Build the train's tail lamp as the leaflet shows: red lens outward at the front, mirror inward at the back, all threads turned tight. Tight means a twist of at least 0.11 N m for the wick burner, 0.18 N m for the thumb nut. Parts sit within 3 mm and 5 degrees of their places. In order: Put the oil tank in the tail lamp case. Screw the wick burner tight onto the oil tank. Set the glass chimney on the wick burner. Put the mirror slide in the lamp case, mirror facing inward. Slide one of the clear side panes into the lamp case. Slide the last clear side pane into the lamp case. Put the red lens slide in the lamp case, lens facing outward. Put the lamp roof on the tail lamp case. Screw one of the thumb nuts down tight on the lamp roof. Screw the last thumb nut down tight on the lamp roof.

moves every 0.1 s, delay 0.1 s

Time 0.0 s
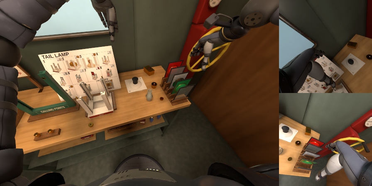C550 R568561353500600500495500600096t515488623i521606624m504606625r487607622l472604602e615502262 L470539370500600500505500400096t515512623i521394624m504394625r487393622l472396602e411527306

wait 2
Li501500500r500511501l500502501
Li502500500m501500500r500542494l502524507
Lm502500500r502564467l506554496
Li502500500r503553447l507562468
Lr502525453l504539454
Lr501504475l502513464
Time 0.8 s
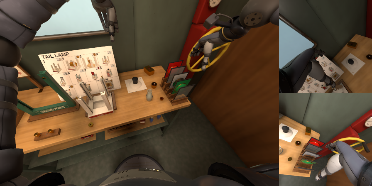C550 R568561353500600500495500600096t515488623i521606624m504606625r487607622l472604602e615502262 L470539370500600500505500400096t515512623i523395624m506394625r489456593l477448599e411527306

hold
Lr500500498
R500498500 L500498500r500500498l501500498
R500495500e500495500 L500495500e500495500
R500490500e500489500 L500490500l500500498e500490500
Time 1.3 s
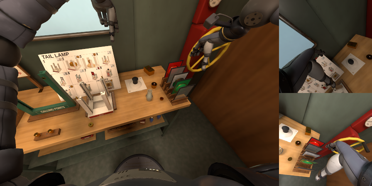C550 R568560353500600500495500600096t515488623i521606624m504606625r487607622l472604602e615502262 L470538370500600500505500400096t515512623i524395624m506394625r490460567l479461563e411526306

R500485499e500484500 L500485499l500500498e499485500
R500481499e500481500 L500481499e500481500
R500477500e500479500 L500477499e501478500
R500473500e499478499 L500473500l500500499e502476500
R500475500e500479499 L500475500e501477500
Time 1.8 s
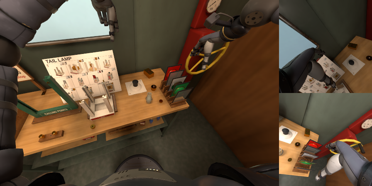C550 R568560353500600500495500600096t515488623i521606624m504606625r487607622l472604602e615501262 L470538370500600500505500400096t515512623i524395624m506394625r490460566l479461560e411526306

R500478500e500479500 L500479500e500479500
R500480500e500479500 L499481500e499480500
R500480500e500479500 L499480500e500480500
R500479500e500480500 L500478500e500479500
R500480500e500480500 L500479500e500479500
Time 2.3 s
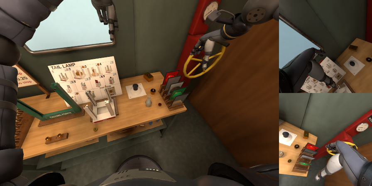C550 R568559353500600500495500600096t515488623i521606624m504606625r487607622l472604602e615501262 L470537370500600500505500400096t515512623i524395624m506394625r490460566l478461560e411526306

R500481499e500480500 L500481500e500480500
R500480499e500480500 L500480500e500480500
R500479500e500480500 L500480500e500480500
R500480500e500480501 L500481499e499481500
R500480500e500479501 L500480499e499480500
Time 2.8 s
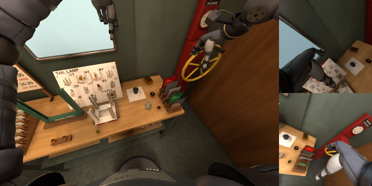C550 R568559352500600500495500600096t515488623i521606624m504606625r487607622l472604602e615501262 L470537370500600500505500400096t515512623i524395624m506394625r490460566l478461560e411525306

R500479500e500478500 L500479500e500479500
R500478500e500478500 L500477500e501478500
R500478500e500479500 L500478500e500479500
R500478500e500479500 L500478500e500479500
R500479500e500479500 L500479500e500479500
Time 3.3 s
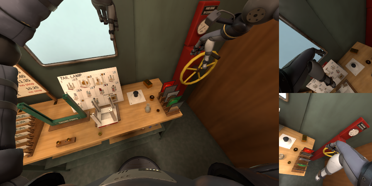C550 R568559353500600500495500600096t515488623i521606624m504606625r487607622l472604602e615501262 L470537370500600500505500400096t515512623i524395624m506394625r490460566l478461560e411526306

R499479500e500479500 L500479500e500479500
R499480500e500479500 L500479500e499479500
R500480499e500479500 L499480500e499479500
R500483499e501480500 L499483499e498481500
R500487500e501483501 L500488499e498485500
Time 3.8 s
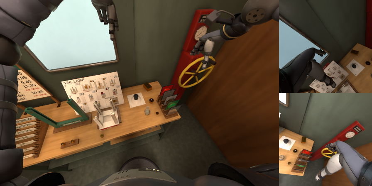C550 R568559353500600500495500600096t515488623i521606624m504606625r487607622l472604602e615501262 L470537370500600500505500400096t515512623i524395624m506394625r490460566l478461560e411526306

R500493500e500489501 L500493500e499491500
hold
hold
hold
hold
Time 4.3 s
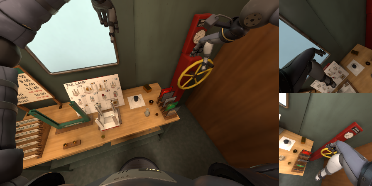C550 R568561353500600500495500600096t515488623i521606624m504606625r487607622l472604602e615502262 L470539370500600500505500400096t515512623i524395624m506394625r490460566l478461560e410527306

hold
R487499507
R474499516
R463500523e478494533
R457500526e481504540
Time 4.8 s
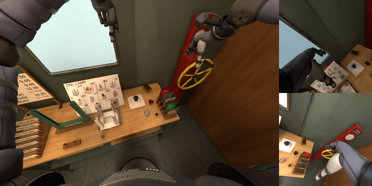C549 R561561357500600500495500600096t515488623i521606624m504606625r487607622l472604602e610499267 L470539370500600500505500400096t515512623i524395624m506394625r490460566l478461560e410527306

R456500527e480510542 L499500501
R458500527e478513542
R459500526e478516541
R461499524e478517538
R468500519e482517530
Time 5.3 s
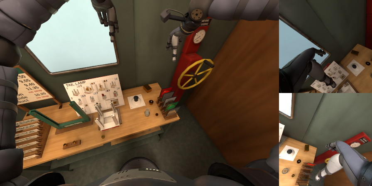C550 R538561371500600499495501600096t515488623i521606624m504606625r487607622l472604602e599504289 L470539370500600500505500400096t515512623i524395624m506394625r490460566l478461560e410527306

R477500513e489522525
R488499507e497517514
Re500507505
hold
hold
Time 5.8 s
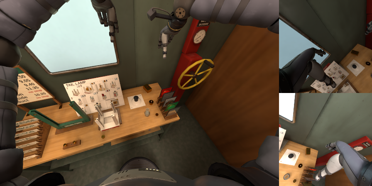C550 R530561376500600500495500600096t515488623i521606624m504606625r487607622l472604602e594512300 L470539370500600500505500400096t515512623i524395624m506394625r490460566l478461560e411527306

hold
hold
hold
R499500500
hold
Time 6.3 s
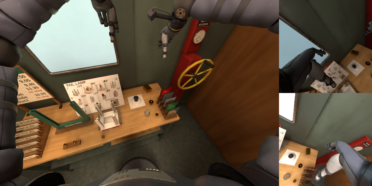C550 R530561376500600500495500600096t515488623i521606624m504606625r487607622l472604602e594512300 L470539370500600500505500400096t515512623i524395624m506394625r490460566l478461560e411527306

hold
hold
hold
B500500498
B500500493
B500500484
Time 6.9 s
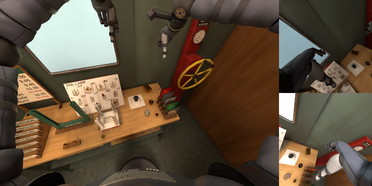C550 R530561376500600500495500600096t515488623i521606624m504606625r487607622l472604602e594512300 L470539370500600500505500400096t515512623i524395624m506394625r490460566l478461560e411527306

B500500474
R503500500 L503500500 B500500466
B500500459
L503500500 B500500452
R501499499 B500500445
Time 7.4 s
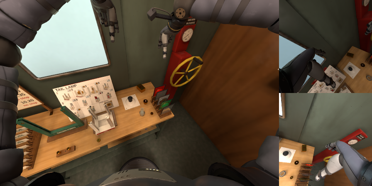C550 R530561376500600500495500600096t515488623i521606624m504606625r487607622l472604602e594512300 L470539370500600500505500400096t515512623i524395624m506394625r490460566l478461560e411527306

B500500439
R501499499 L501499499 B500500434
B500500429
B500500424
R501500499 B500500421
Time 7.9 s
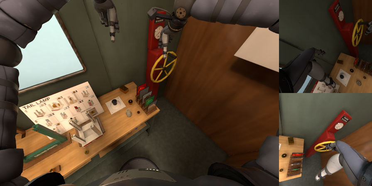C550 R530561376500600500495500600096t515488623i521606624m504606625r487607622l472604602e594512299 L471539370500600500505500400096t515512623i524395624m506394625r490460566l478461560e411527306

R501500499 B500500419
B500500418
B500500416
B500500417
B500500418
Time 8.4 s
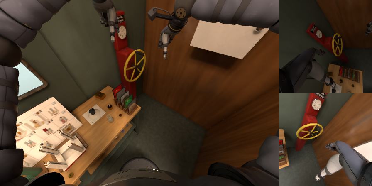C550 R530561376500600500495500600096t515488623i521606624m504606625r487607622l472604602e594512299 L471539370500600500505500400096t515512623i524395624m506394625r490460566l478461560e411526306

B500500420
B500500423
B500500427
B500500431
B500500436
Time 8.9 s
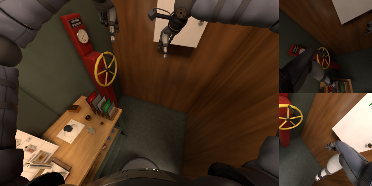C550 R530561376500600500495500600096t515488623i521606624m504606625r487607622l472604602e594512299 L471539370500600500505500400096t515512623i524395624m506394625r490460566l478461560e411526306

B500500443
B500500450
R498500500 B500500456
L498500499 B500500464
B500500472
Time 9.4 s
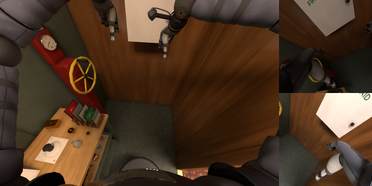C550 R530561376500600500495500600096t515488623i521606624m504606625r487607622l472604602e594512300 L471539370500600500505500400096t515512623i524395624m506394625r490460566l478461560e411526306

R498499499 L498500500 B500500481
L498500500 B500500489
R497499500 L497500500 B502500496
B511500500
B524500501
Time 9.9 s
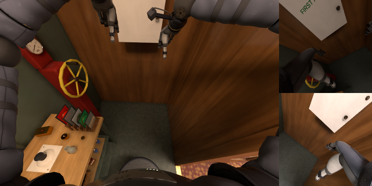C550 R529560376500600500495500600096t515488623i521606624m504606625r487607622l472604602e593512300 L470539370500600500505500400096t515512623i524395624m506394625r490460566l478461560e410527306

B537500501
B546500501
R501505508 B552500501
B554500501
B552500501
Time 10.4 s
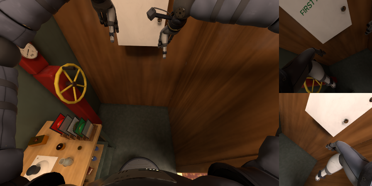C550 R529561376500600500495500600096t515488623i521606624m504606625r487607622l472604602e593512300 L470539370500600500505500400096t515512623i524395624m506394625r490460566l478461560e410527306

B545500501
B534500501
B520500500
hold
B501500500
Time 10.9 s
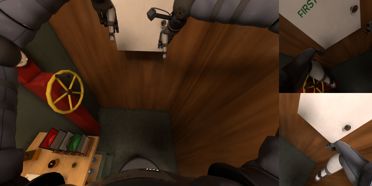C550 R530561376500600499495501600096t515488623i521606624m504606625r487607622l472604602e594512298 L470539370500600499505499400096t515512623i524395624m506394625r490460566l478461560e411527304

L501496492 B501500500
B503500500
B504500500
B505500500
B506500500
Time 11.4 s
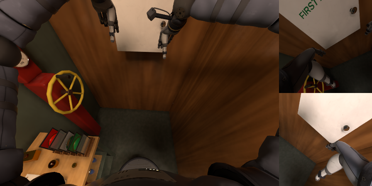C549 R529560376500600500495500600096t515488623i521606624m504606625r487607622l472604602e593512301 L470538370500600500505500400096t515512623i524395624m506394625r490460566l478461560e411527307

B507500500
B507500500
B508500500
B508500500
B509500500
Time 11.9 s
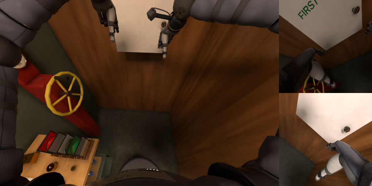C549 R529561376500600500495500600096t515488623i521606624m504606625r487607622l472604602e593512300 L470539370500600500505500400096t515512623i524395624m506394625r490460566l478461560e411527307

B510500500
B511500500
B511500500
B511500500
B510500500
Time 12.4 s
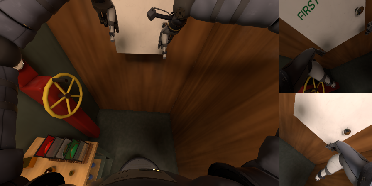C550 R529561376500600500495500600096t515488623i521606624m504606625r487607622l472604602e593512300 L470539370500600500505500400096t515512623i524395624m506394625r490460566l478461560e411527306

B510500501
B511500501
B511500500
B510500500
B509500500
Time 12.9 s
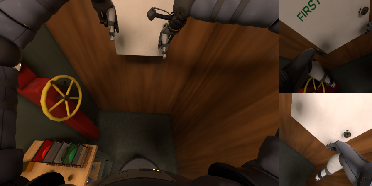C550 R529561376500600500495500600096t515488623i521606624m504606625r487607622l472604602e593512300 L470539370500600500505500400096t515512623i524395624m506394625r490460566l478461560e411527306

B509500500
B509500500
B508500500
B507500500
B506500500
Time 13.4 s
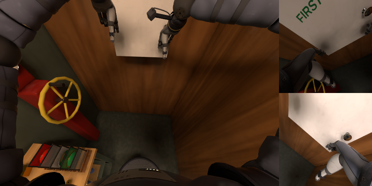C550 R529561376500600500495500600096t515488623i521606624m504606625r487607622l472604602e593512300 L470539370500600500505500400096t515512623i524395624m506394625r490460566l478461560e411527306

B505500500
B504500500
B504500500
hold
hold
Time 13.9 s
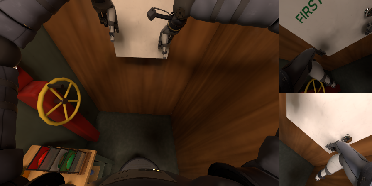C550 R529561376500600500495500600096t515488623i521606624m504606625r487607622l472604602e593512300 L470539370500600500505500400096t515512623i524395624m506394625r490460566l478461560e411527306

B501500500
hold
B502500500
B503500500
B504500500
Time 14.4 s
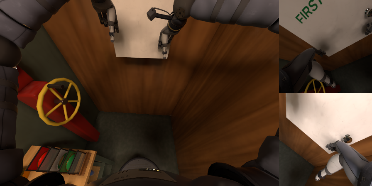C550 R529561376500600500495500600096t515488623i521606624m504606625r487607622l472604602e593512300 L470539370500600500505500400096t515512623i524395624m506394625r490460566l478461560e411527306

B504500500
B504500500
B505500500
B505500500
B505500500
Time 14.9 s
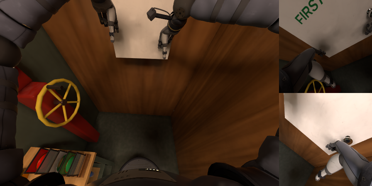C550 R530561376500600500495500600096t515488623i521606624m504606625r487607622l472604602e593512300 L470539370500600500505500400096t515512623i524395624m506394625r490460566l478461560e411527306

B504500500
B504500500
hold
B502500500
hold
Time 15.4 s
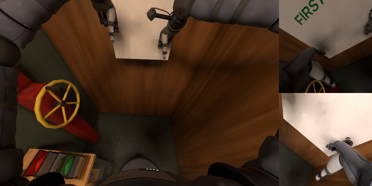C550 R530561376500600500495500600096t515488623i521606624m504606625r487607622l472604602e593512299 L470539370500600500505500400096t515512623i524395624m506394625r490460566l478461560e411527306

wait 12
Rr500501500
hold
hold
hold
hold
R501500484r500499500
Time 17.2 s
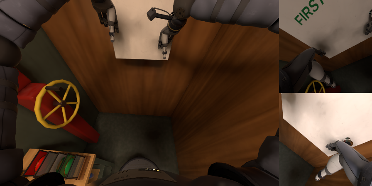C550 R529561376500600500495500600096t515488623i521606624m504606625r487608622l472604602e593512300 L470539370500600500505500400096t515512623i524395624m506394625r490460566l478461560e411527306

R502500467
R503499454
R504499450e521496479
R503500458e517498483
R502500471e511499489
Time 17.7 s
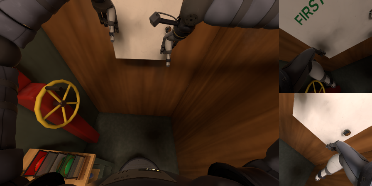C550 R531561357500600501495499600096t515488623i521606624m504606625r487607622l472604602e601509292 L470539370500600500505500400096t515512623i524395624m506394625r490460566l478461560e411527306

R500500487
R500501497
hold
hold
hold
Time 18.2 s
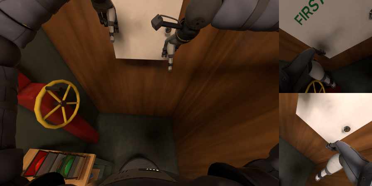C550 R531561351500600500495500600096t515488623i521606624m504606625r487607622l472604602e605509288 L470539370500600500505500400096t515512623i524395624m506394625r490460566l478461560e411527306

hold
hold
R500500500
hold
hold
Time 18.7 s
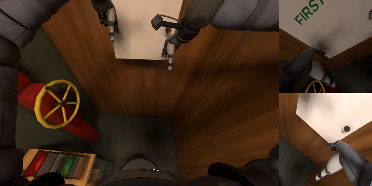C550 R531561351500600500495500600096t515488623i521606624m504606625r487607622l472604602e605509289 L470539370500600500505500400096t515512623i524395624m506394625r490460566l478461560e411527306

hold
hold
R500499499 B500500506
B500500515
B500500527
L497500500 B500500538
